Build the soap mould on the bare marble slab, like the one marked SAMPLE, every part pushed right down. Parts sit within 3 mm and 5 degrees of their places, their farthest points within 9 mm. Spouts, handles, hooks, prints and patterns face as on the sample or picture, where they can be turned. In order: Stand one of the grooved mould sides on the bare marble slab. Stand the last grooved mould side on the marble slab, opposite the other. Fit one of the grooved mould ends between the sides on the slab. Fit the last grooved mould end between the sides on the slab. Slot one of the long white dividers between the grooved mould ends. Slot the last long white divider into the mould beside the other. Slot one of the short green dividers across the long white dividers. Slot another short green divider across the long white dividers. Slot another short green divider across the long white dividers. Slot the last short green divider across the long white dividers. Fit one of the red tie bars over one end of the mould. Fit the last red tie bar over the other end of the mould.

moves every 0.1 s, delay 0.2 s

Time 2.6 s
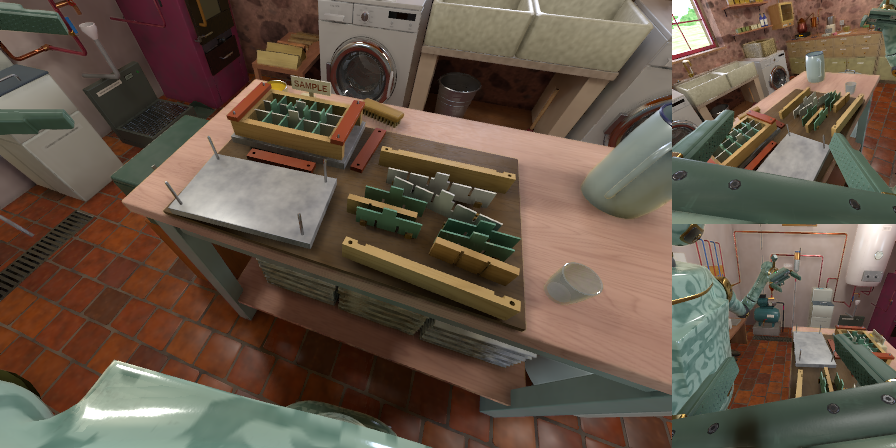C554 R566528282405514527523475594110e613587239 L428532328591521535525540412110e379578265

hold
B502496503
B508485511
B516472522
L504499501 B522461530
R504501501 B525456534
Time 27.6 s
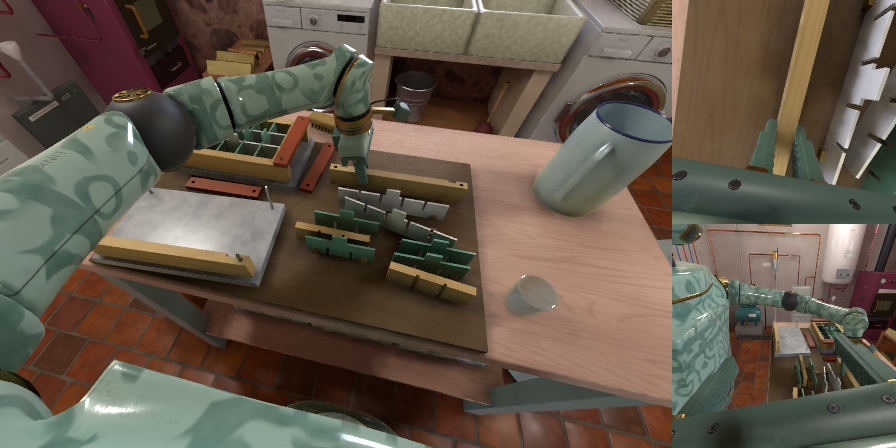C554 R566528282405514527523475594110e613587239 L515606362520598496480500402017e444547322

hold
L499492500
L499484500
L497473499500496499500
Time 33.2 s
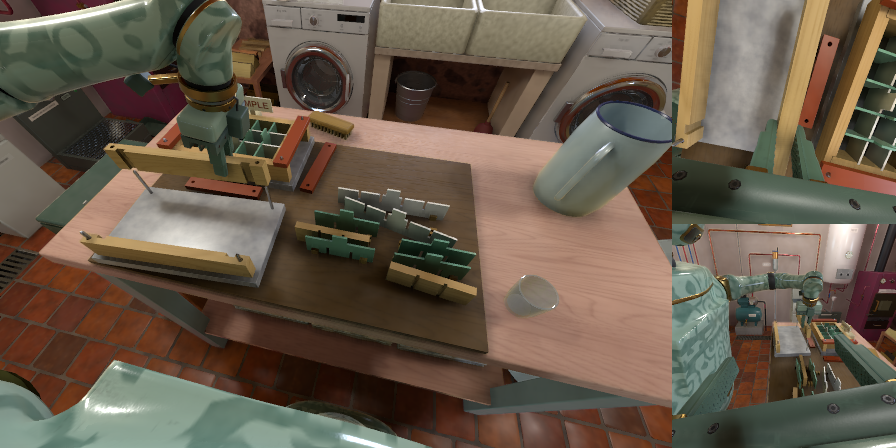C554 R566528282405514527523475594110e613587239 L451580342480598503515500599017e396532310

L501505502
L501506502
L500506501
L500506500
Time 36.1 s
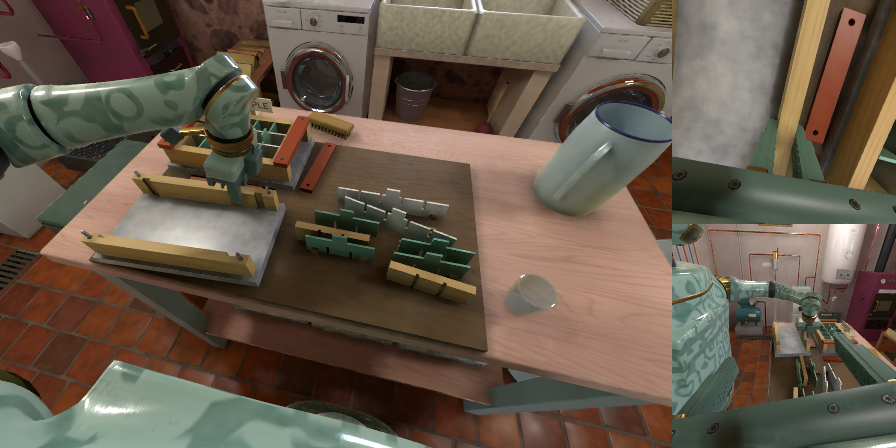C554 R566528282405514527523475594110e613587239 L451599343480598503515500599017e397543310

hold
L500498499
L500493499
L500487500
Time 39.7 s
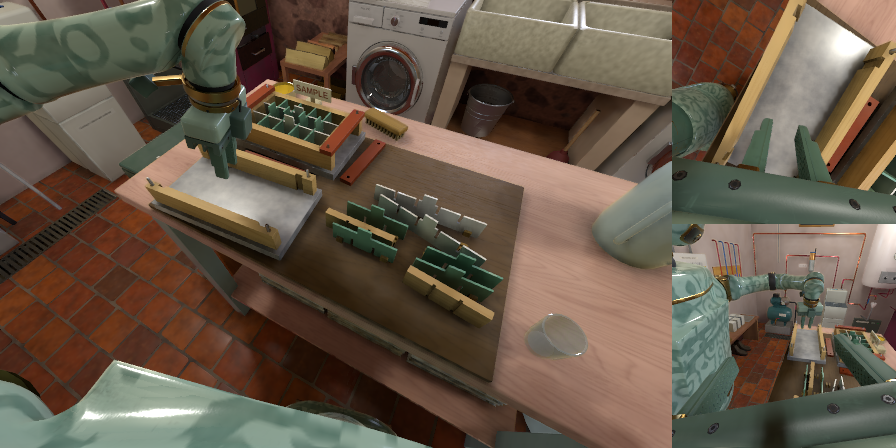C554 R566528282405514527523475594110e613587239 L451581343479598503515501599027e397533310

R504492500500501500500 L503492498
R511487501499503500500 L508486497500501500500
R527486503497507501500 L520483493500503500500
R542490506495511502500 L533483489500504500473e522486512
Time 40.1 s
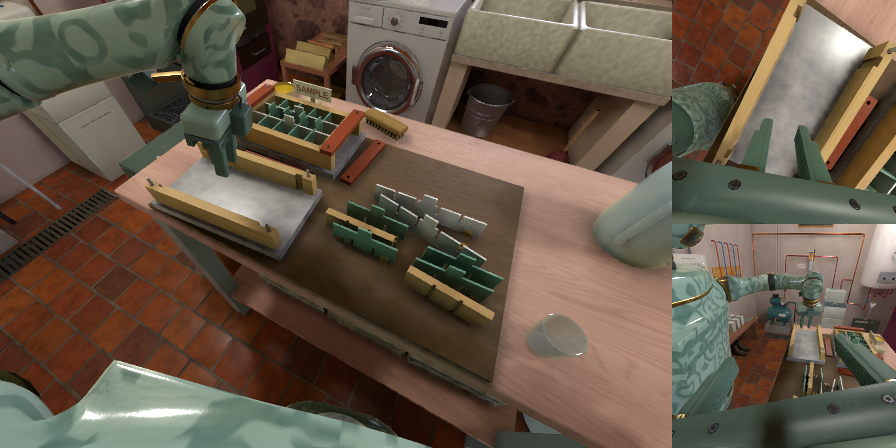C554 R567526282405514528524475594110e614586239 L452579342479598503515501599027e397532310

R553497507495513502500 L543488484500505500500e530487515
R556503508495514502500 L548493483500506500500
R557507508495515503500e509495476 L549499482500507500500
R557511508494515503500e507496477 L550502482500507500500
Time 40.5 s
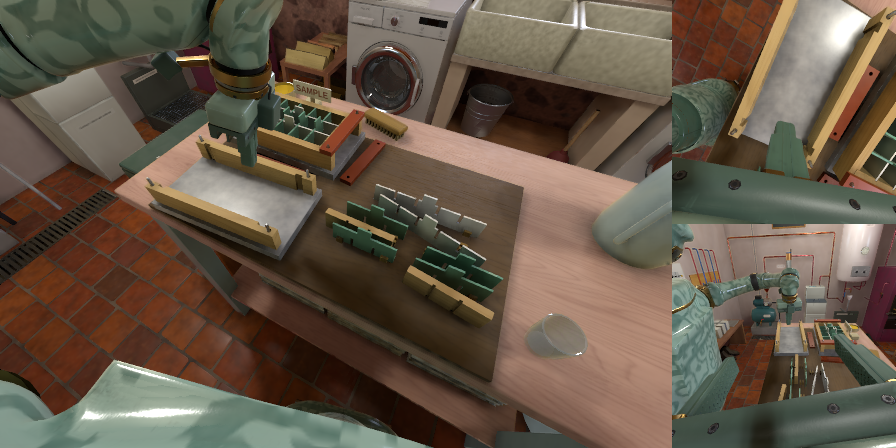C554 R585523285410514541539481590110e619581234 L466573337479598504521500598000e406527315

R556514508494515503500e506496478 L550505482500506500500
R556517508495515503500e505495479 L549506482500506500500
R555520508496515503500e503496481 L549509482500506499500
R553523507496514503500e502497484 L549511483500507499500
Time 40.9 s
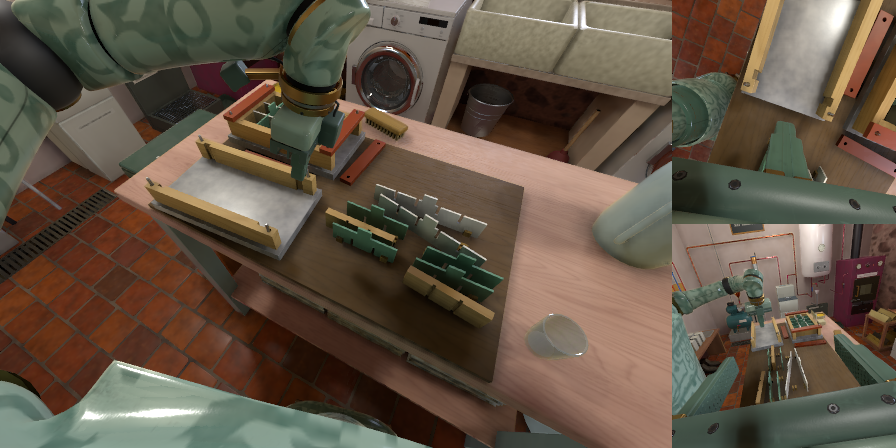C554 R608527288420514558558490581110e623578224 L487574330479598506530500595000e424527321

R548526507496513503500 L548513483500507499500
R541528506496511503500 L547515483500506500500
R527525504497508502500 L546518483500506500500
R514520502 L545521484500506499500
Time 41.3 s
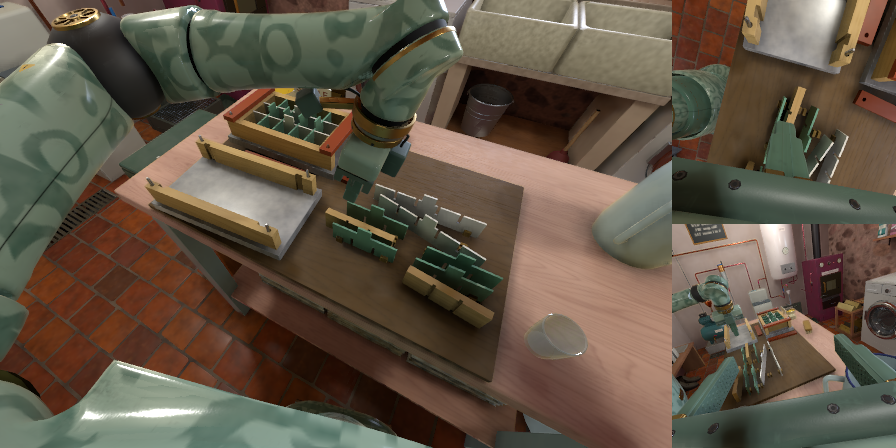C554 R630537291432514572572497569110e624577218 L507579323480598508539500592000e444530323

R505511501500502500500 L539524486500505499500e538512491
L532525489500504499500e531511491
L520523492e519511494
R499500499 L510518496500501499500e509511497
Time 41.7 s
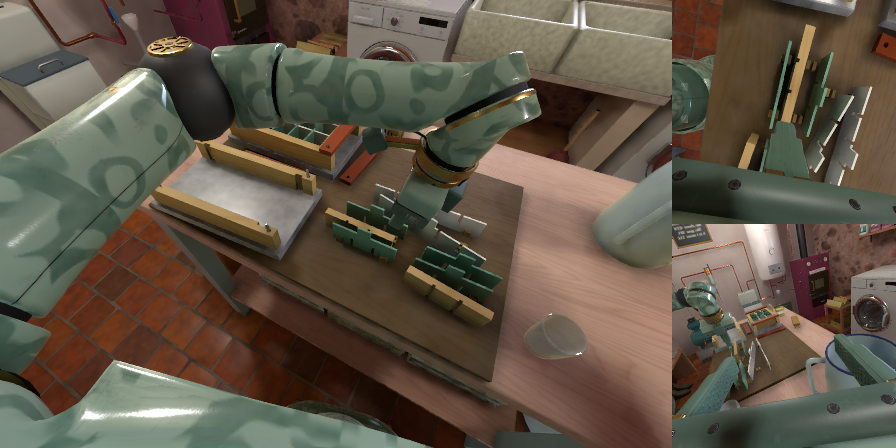C554 R636544292435514575576499565110e623579215 L525588317480598509546501589000e462534320

L503510499
hold
hold
hold
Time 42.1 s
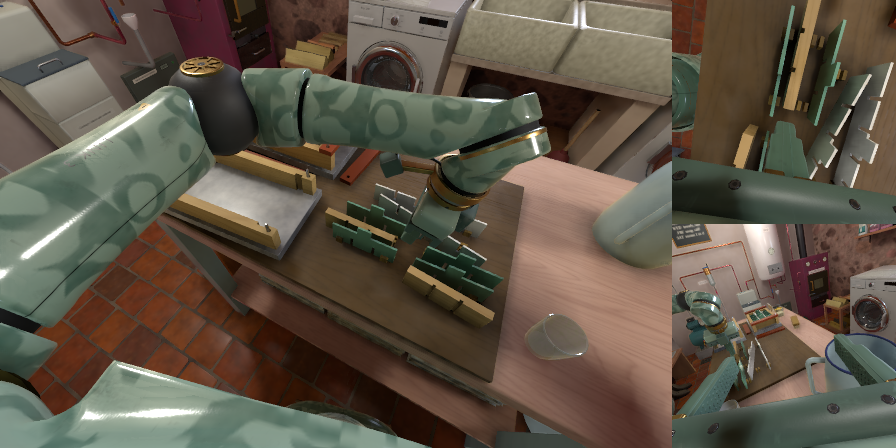C554 R635544291435514575576499565110e623579215 L529594315481598510547501588000e468538318

hold
L500500500
L500504501
L499510501500501500500
L499515501
L499516501
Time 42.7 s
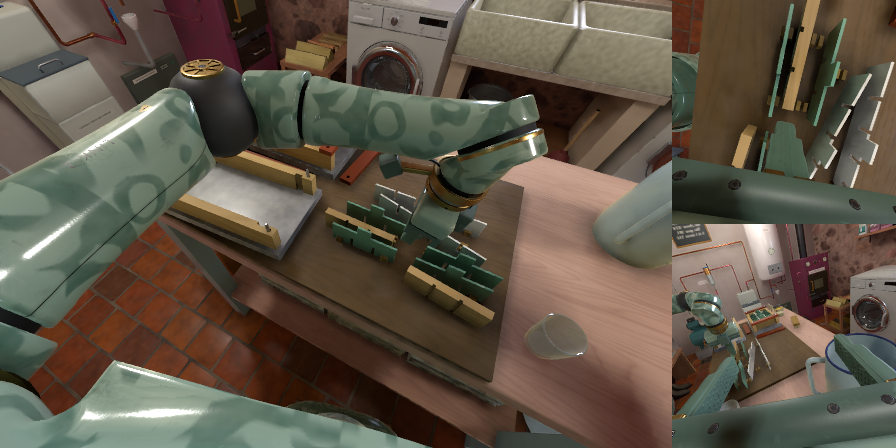C554 R635544291435514575576499565110e623579215 L530595316481598510548500588000e468539319

L497514502501500500500
L492510503
L488506506
L485502508
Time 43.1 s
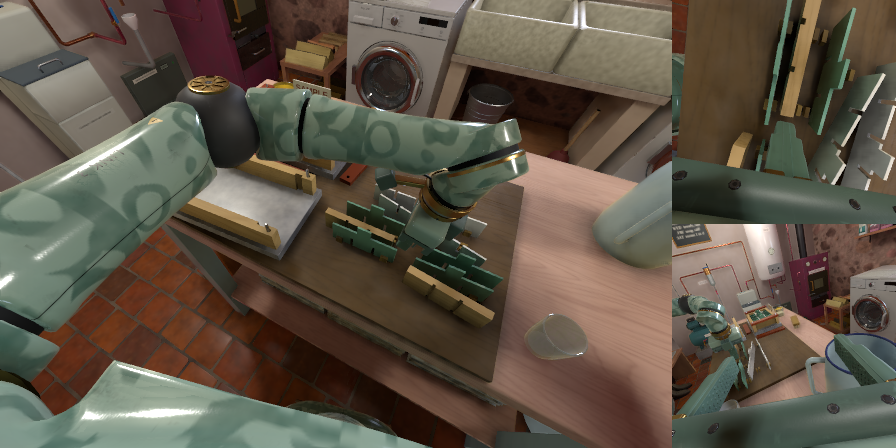C554 R635544291435514575576499565110e623579215 L528602316481598510548500588000e467542318

L484500508
L485499507
L491497505
L498494501
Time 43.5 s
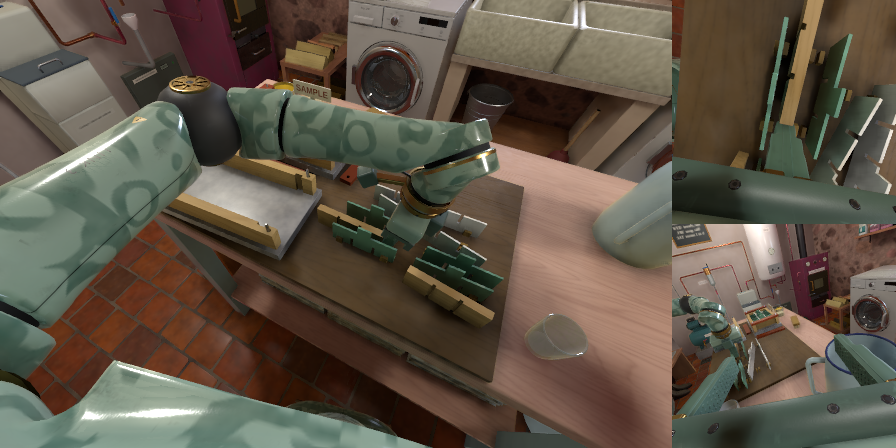C554 R635544291435514575576499565110e623579215 L523603319481598511548500588000e462543320

L499488500
L492483503
L479483511500500500530
L464488520
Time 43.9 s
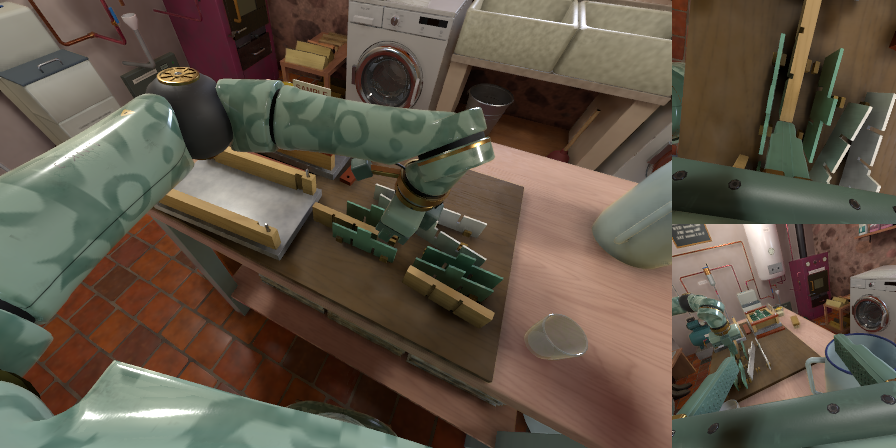C554 R635544291435514575576499565110e623579215 L521599320481598511548500588000e459541321

L456494524
L452496523
R498498499 L458496519
L471497514
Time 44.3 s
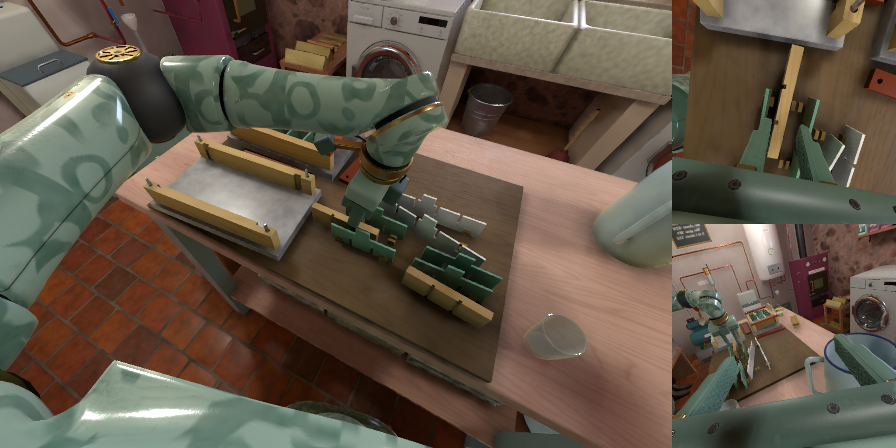C554 R635544291435514575576500565110e623579215 L506595328482598511548500588030e446537323

L484499508
L494499504
hold
hold
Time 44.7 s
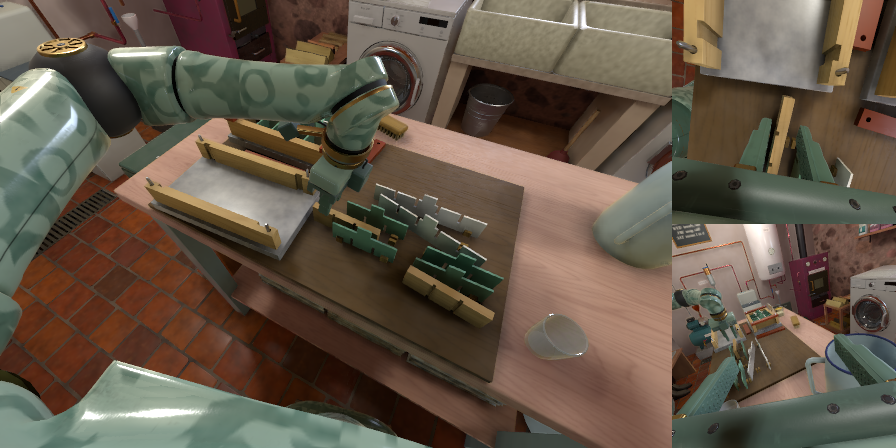C554 R635544291435514575576499565110e623579215 L496594334481598510548500588030e434536323

hold
hold
hold
hold
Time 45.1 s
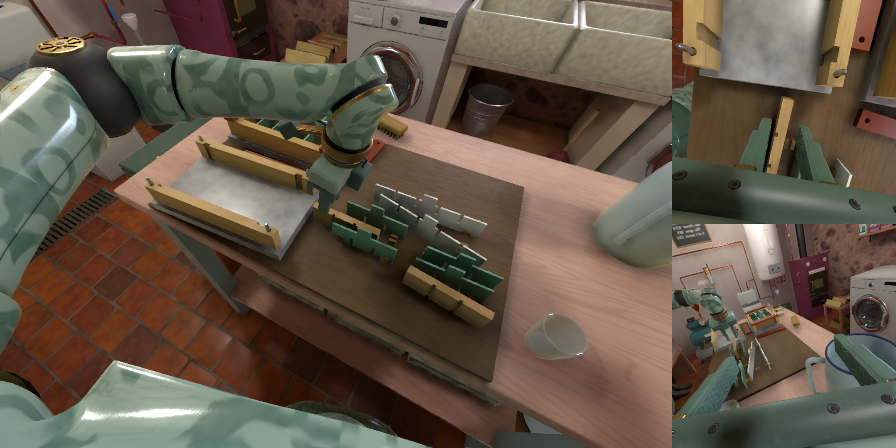C554 R635544291435514575576499565110e623579215 L496594334481598510548500588030e434535323

hold
L500506499
L500512498
L500518498
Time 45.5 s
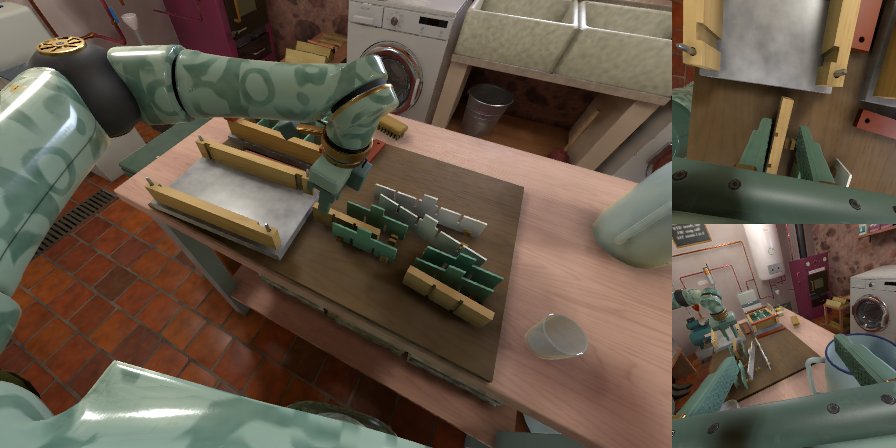C554 R635544291435514575576499565110e623579215 L496594334481598510548500588030e434535323

L500520499
L500517500
L500512500
hold
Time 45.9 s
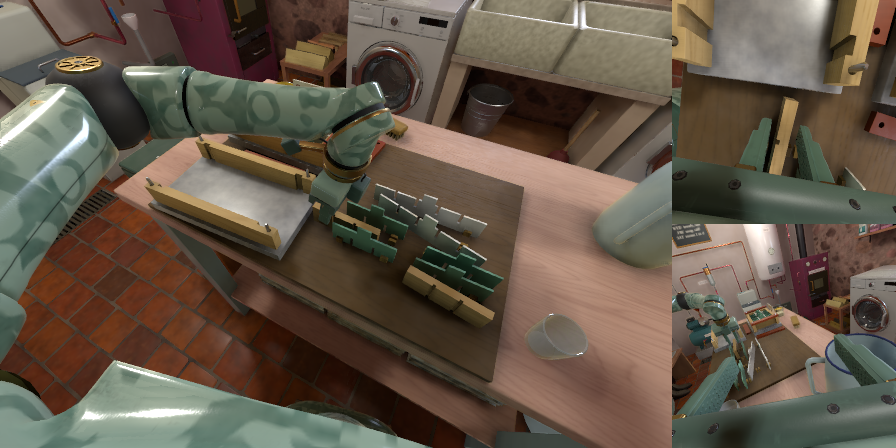C554 R635544291435514575576499565110e623579215 L496602334481598510548500588030e434540323

hold
hold
L500500499500499500470
hold
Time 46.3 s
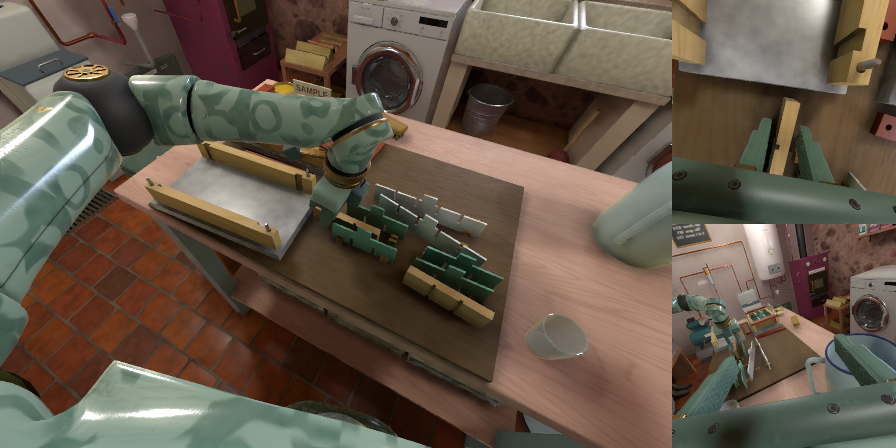C554 R635544291435514575576499565110e623579215 L496604334481598510548500588030e435542323

hold
hold
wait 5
L500493500
L500485500
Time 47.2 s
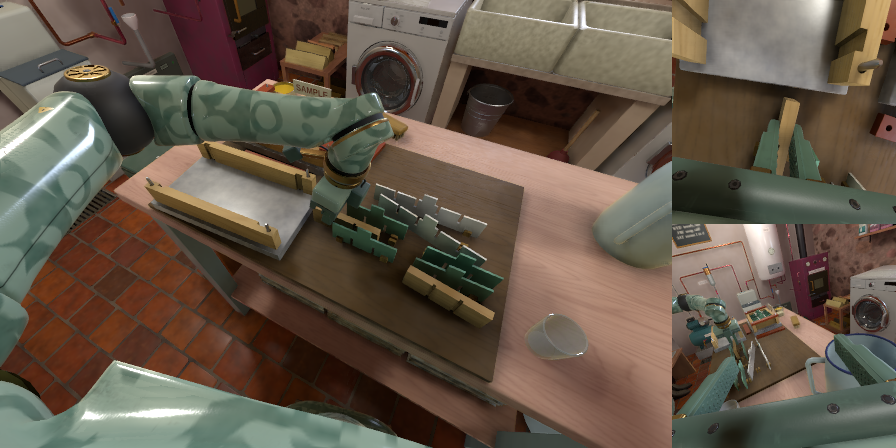C554 R635544291435514575576499565110e623579215 L496604334481598510547500588013e435542323

L499474500500501500500
L499465500500503500500
L497456501500507500500
L495451503500511500500
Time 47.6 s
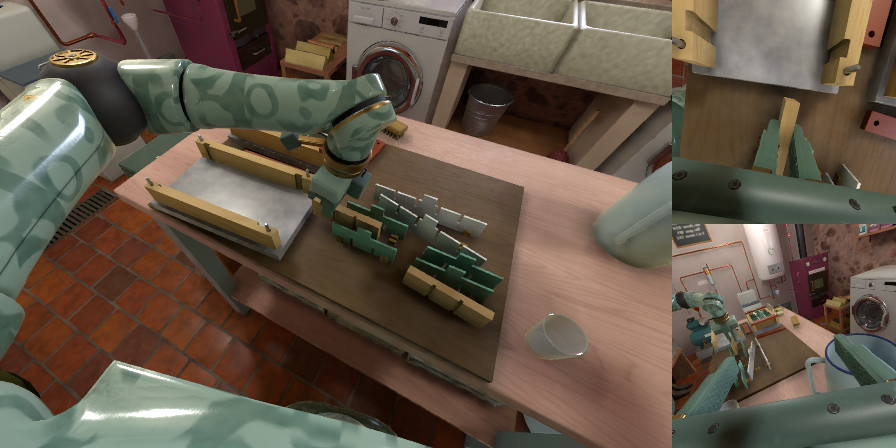C554 R635544291435514575576499565110e623579215 L496597334481598511548500587013e434538323

L493456504500515501500
L492465504500518501500
L491475505500519500500
L491480505500519500500
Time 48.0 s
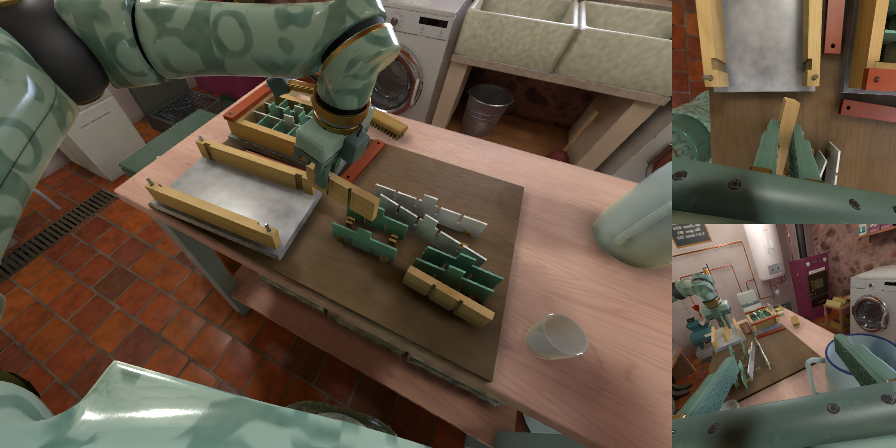C554 R635544291435514575576499565110e623579215 L494579335483598514563500578013e432525323

L491485505500519500500
L492489505500518500500
L491492504500518500500
L491494505500519500500
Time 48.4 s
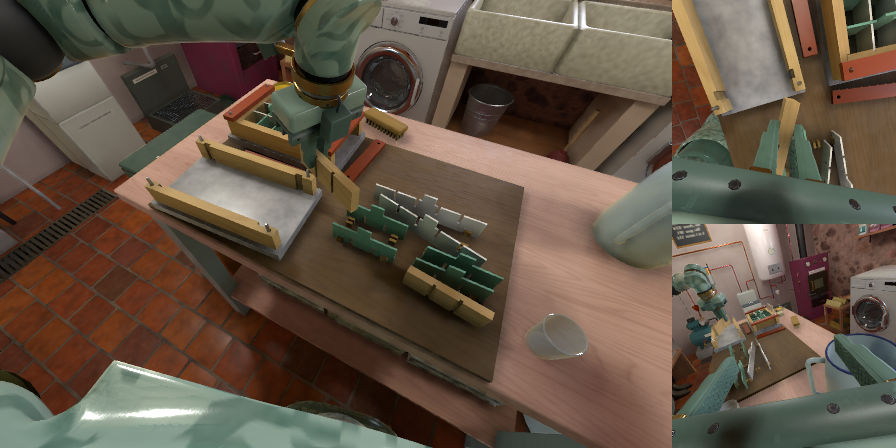C554 R635544291435514575576499565110e623579215 L490571337487598518582500557013e426519321

L491496505500519500500
L492498504500519500500
L492500504500519500500
L491501505500518500500
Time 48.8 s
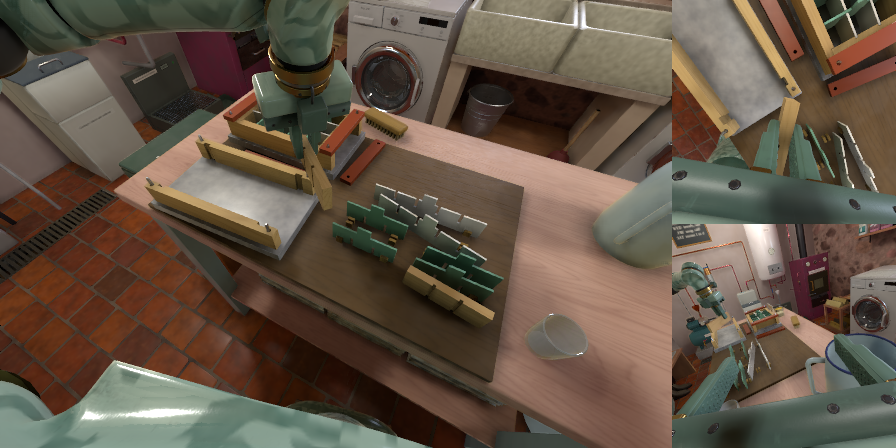C554 R635544291435514575576499565110e623579215 L487569340492598520594500533013e420517319

L491503504500518500500
L492504504500519500500
L492506504500519500500
L491508504500518500500
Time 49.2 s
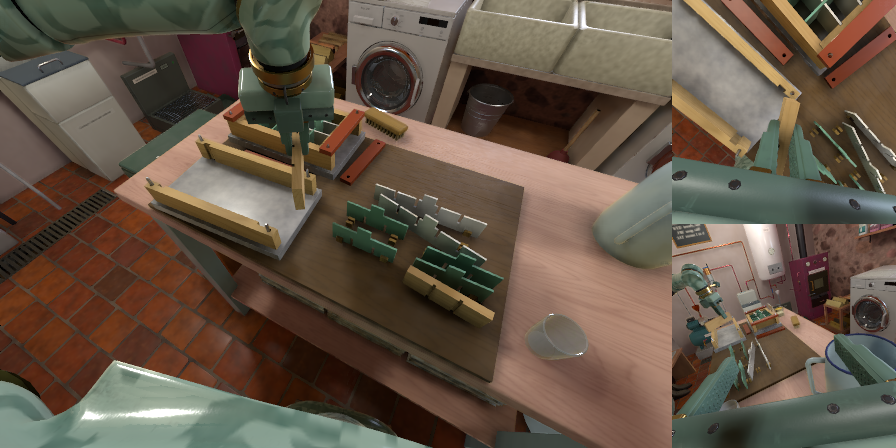C554 R635544291435514575576499565110e623579215 L483570341498598521600501506013e414518317

L491511504500518500500
L491513504500519500500
L492517504500518500500
L493520503500515500500
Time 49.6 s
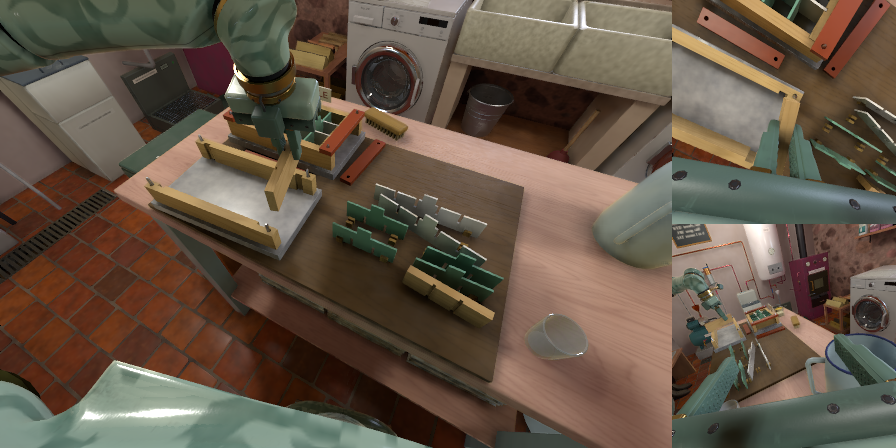C554 R635544291435514575576499565110e623579215 L480574343504598521598501479013e408520315

L495521502500510500500
L497517501500506500500
L499510500
hold
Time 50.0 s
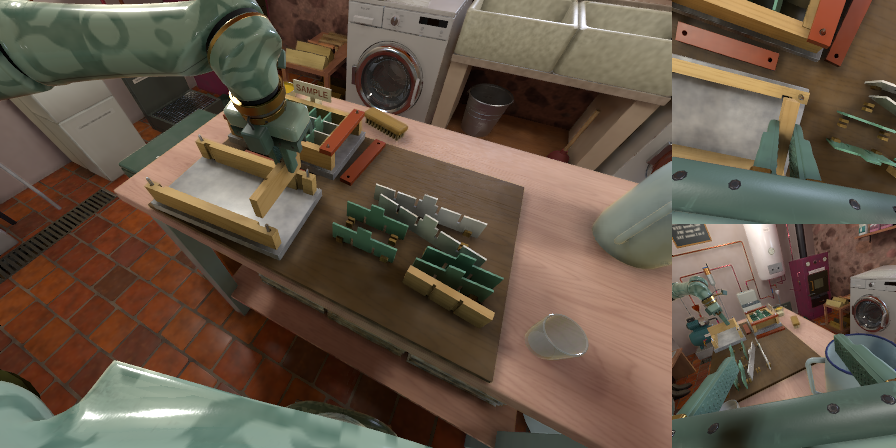C554 R635544291435514575576499565110e623579215 L477582345508598520592501461013e404525314

hold
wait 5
L499502500500501500500
L499505500
L499506500
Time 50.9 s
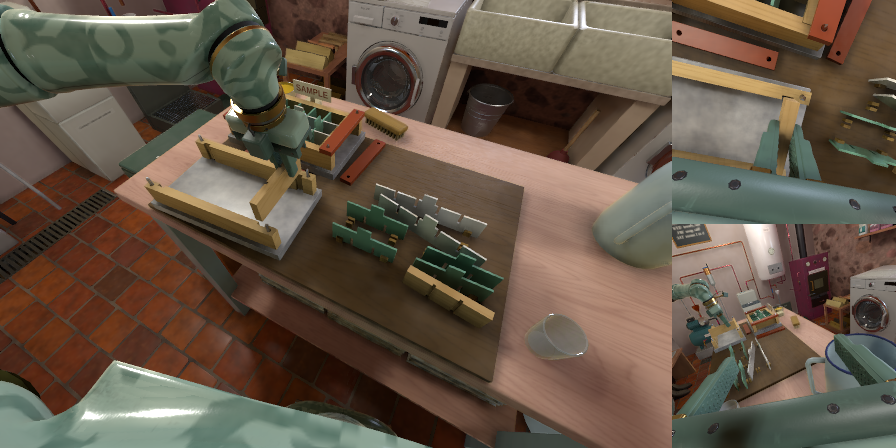C554 R635544291435514575576499565110e623579215 L477584345508598519592501460013e403526314

L499505500499500500500
L499504500
L499503500
L499502500
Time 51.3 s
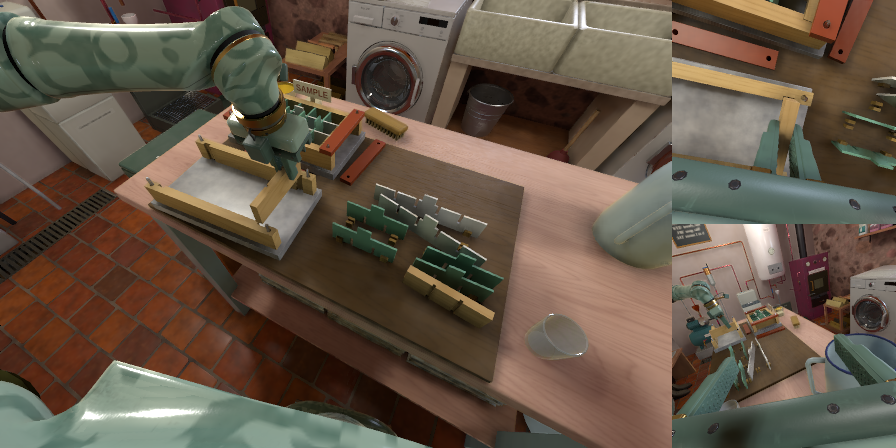C554 R635544291435514575576499565110e623579215 L477586345508598519591501459013e403528314

L499502500
L501501499
L503502498
hold
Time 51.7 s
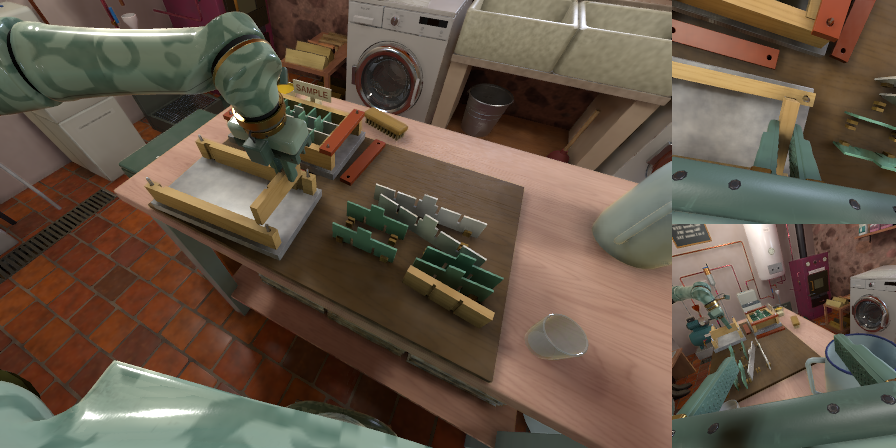C554 R635544291435514575576499565110e623579215 L477587345508598519591500459013e403528314

L500501500
L499503500
L499506500
hold
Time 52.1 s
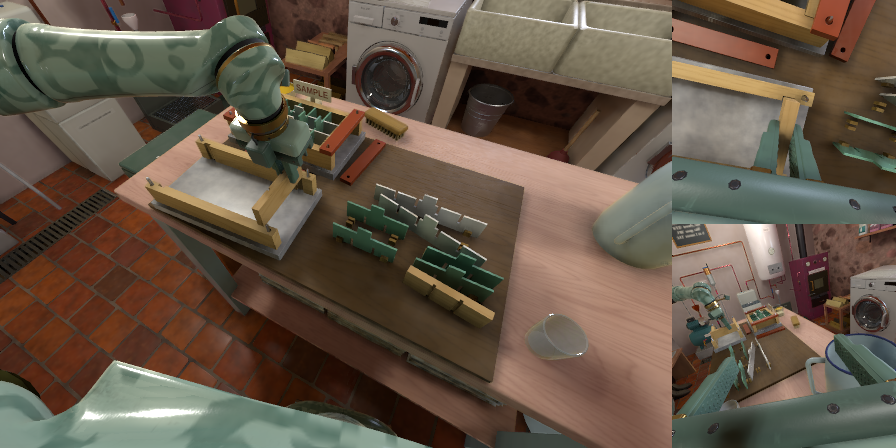C554 R635544291435514575576499565110e623579215 L477588345508598519591501459013e404528314

hold
hold
L499509500
L499517500
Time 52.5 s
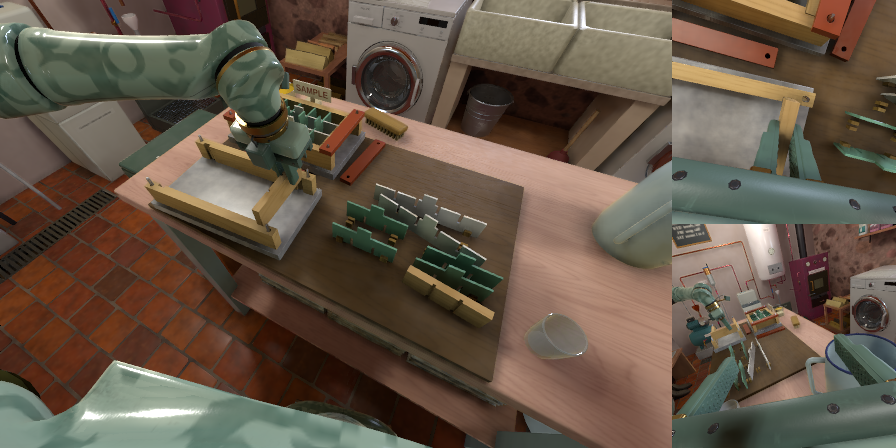C554 R635544291435514575576499565110e623579215 L477589345508598518591500459013e403529314

L499523500
L499528500
L500525501
L500522501
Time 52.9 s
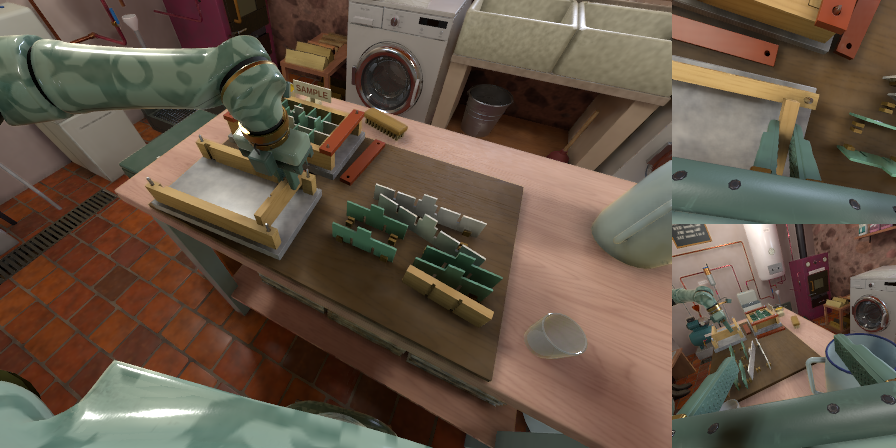C554 R635544292435514575576499565110e623579215 L477594345508598518591500459013e404531315

L500519501
L500518501
L500514501
hold
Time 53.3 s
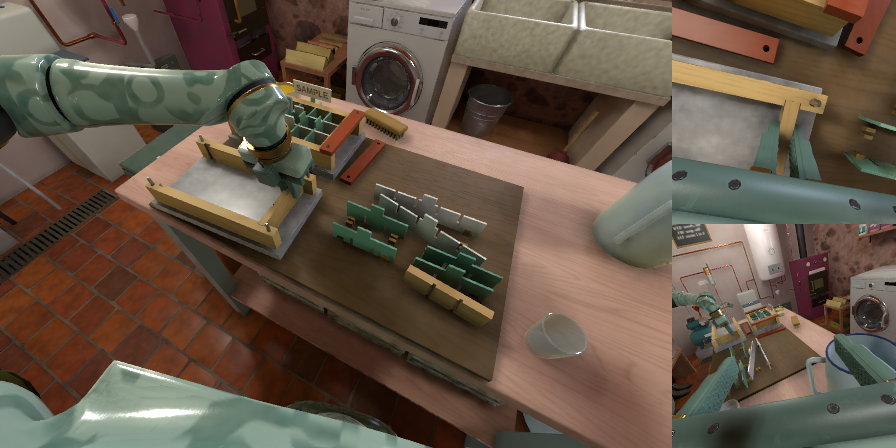C554 R635544292435514575576499565110e623579216 L477599345508598519591501459013e404534315

hold
L500507501
L500502501499500500510
L500501501
hold
